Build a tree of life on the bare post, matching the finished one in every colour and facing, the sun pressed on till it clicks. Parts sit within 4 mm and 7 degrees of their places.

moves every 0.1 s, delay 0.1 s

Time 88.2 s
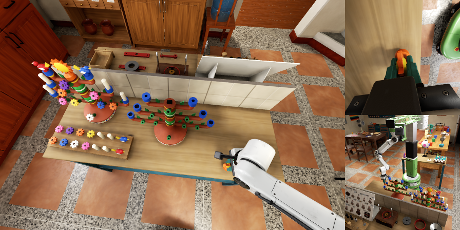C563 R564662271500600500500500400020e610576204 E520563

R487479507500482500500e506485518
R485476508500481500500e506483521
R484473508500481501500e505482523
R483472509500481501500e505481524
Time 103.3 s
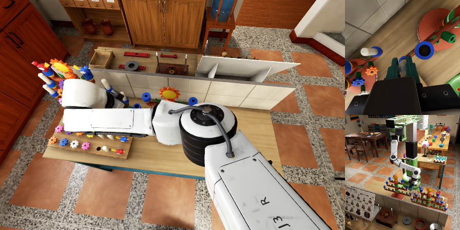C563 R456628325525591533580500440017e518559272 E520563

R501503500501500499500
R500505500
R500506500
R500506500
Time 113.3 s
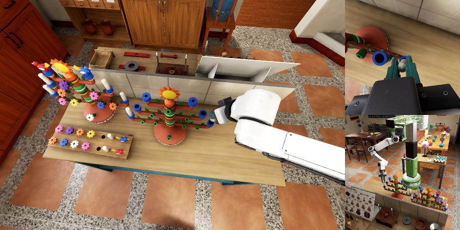C563 R543624315483591539592500539017e613553234 E520563

hold
hold
hold
R500500501
R500501501
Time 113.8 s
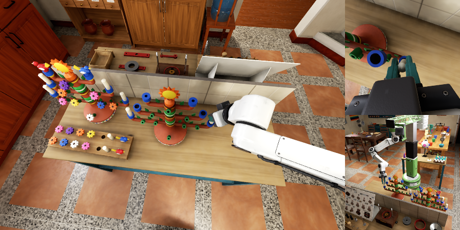C563 R544628315484591539592500539017e612555233 E520563

R500503501
R500505500
R500506500
R500505500
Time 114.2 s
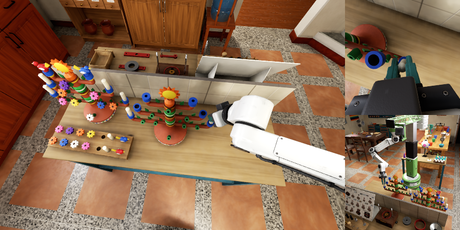C563 R544630315484591539592500539017e612556233 E520563

R500505500
R500506500
R500506500
R500506499
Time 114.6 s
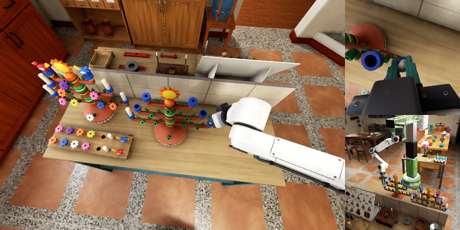C563 R544632315484591539592500539017e611558233 E520563

R500505499
hold
hold
R500500500500500500515
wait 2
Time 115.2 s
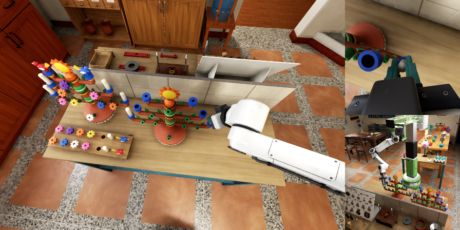C563 R544634315484591539592500539017e611559233 E520563

hold
hold
hold
R500499500
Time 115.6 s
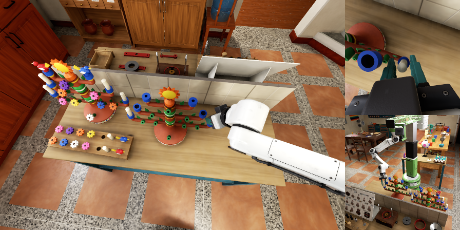C563 R544634315484591539592500539032e610559233 E520563

R501493498
R503485494
R503479491500499500500
R503478489e510485495
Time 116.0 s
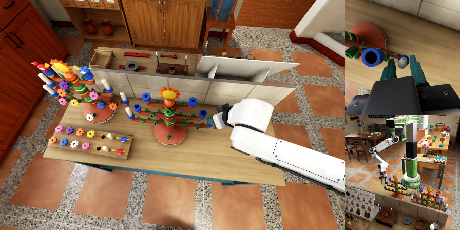C563 R544630314484591539592500539032e612558232 E520563

R494478485500497500500e509486496
R482479479501495500500e506490497
R469484475501493501500
R459490473500493501500
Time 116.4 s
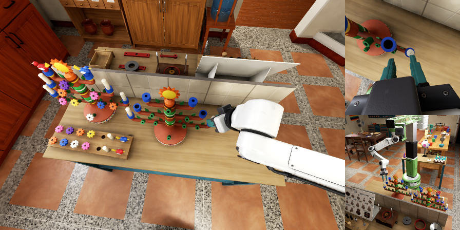C563 R540621307481590539590499544032e615553230 E520563

R451498476500493500500
R448503481500493500500
R448508485500493500500e474518525
R448511487500493500500e471518527
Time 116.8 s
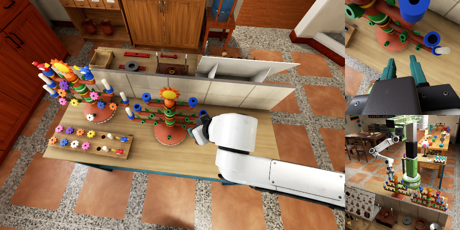C563 R520621298477590537585500553032e610558235 E520563

R447514490500494500500e467520527
R447515492500494500500e463521525
R448515494500494500500e461519523
R449516495499494500500e459518522
